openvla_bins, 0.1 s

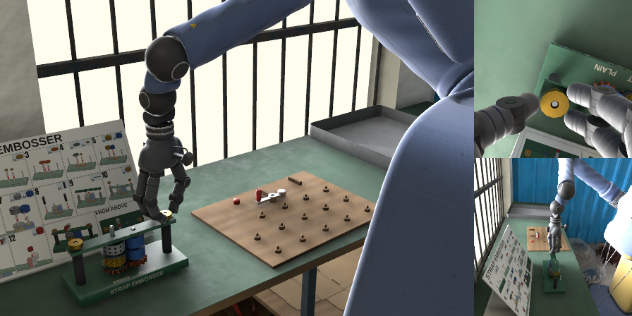R -161 115 1315, 1 92 40, -63 31 -71, 26, tips 0 -25 177, 15 23 178, -15 23 178. Camera 1581, 0 -92 -40

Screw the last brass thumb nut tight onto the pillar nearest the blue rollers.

128 129 128 128 127 128 45 128 128 128 128 129 128 128 128 128
